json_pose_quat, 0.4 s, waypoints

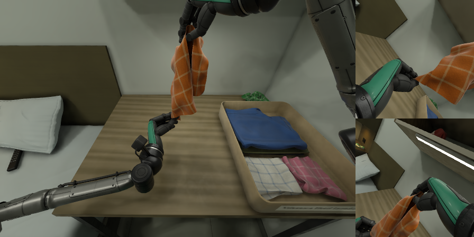R 538 -23 1205, 36 36 -86, 72 49 50, 0, tips 15 54 118, 20 60 126, 3 57 125, -13 51 122, -27 53 110. L 526 10 973, 66 -75 6, -75 -66 0, 0, tips 14 -44 124, 21 -53 126, 2 -50 125, -13 -47 122, -28 -49 110. Base. Head 0 32. Camera 154 0 1283, 76 0 -65, 0 -100 0
{"right": {"position": [0.538, -0.023, 1.205], "rotation": [0.081, 0.441, 0.859, 0.248], "gripper": 0.000, "thumb": [0.015, 0.054, 0.118], "index": [0.020, 0.060, 0.126], "middle": [0.003, 0.057, 0.125], "ring": [-0.013, 0.051, 0.122], "little": [-0.027, 0.053, 0.110]}, "left": {"position": [0.526, 0.010, 0.973], "rotation": [0.299, 0.626, -0.281, 0.663], "gripper": 0.000, "thumb": [0.014, -0.044, 0.124], "index": [0.021, -0.053, 0.126], "middle": [0.002, -0.050, 0.125], "ring": [-0.013, -0.047, 0.122], "little": [-0.028, -0.049, 0.110]}, "base": [0.000, 0.000, 0.000], "head": [0.000, 0.559]}

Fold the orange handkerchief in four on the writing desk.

{"right": {"thumb": [0.019, 0.072, 0.107], "index": [0.020, 0.036, 0.116], "middle": [0.005, 0.046, 0.120], "little": [-0.028, 0.053, 0.110]}, "left": {"position": [0.525, 0.009, 0.973], "rotation": [0.299, 0.626, -0.282, 0.662], "thumb": [0.020, -0.079, 0.103], "index": [0.019, -0.031, 0.115], "middle": [0.005, -0.040, 0.119]}}
